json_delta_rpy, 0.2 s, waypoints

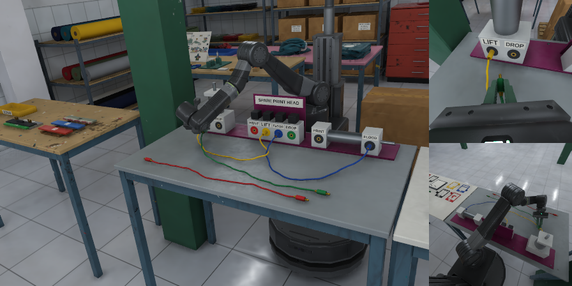R 481 -377 71, -72 -24 -65, -32 95 0, 14. Base. Camera 1736 579 684, -75 -53 -40, -54 83 -11

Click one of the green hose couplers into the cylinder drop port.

{"arm": {"position": {"x": -47.3, "y": 8.3, "z": -7.6}, "rotation": {"roll": 0.0, "pitch": 0.0, "yaw": -16.3}, "grip": 0.00}, "base": {"forward": -0.2, "left": 0.0, "turn_left": 0.0}}
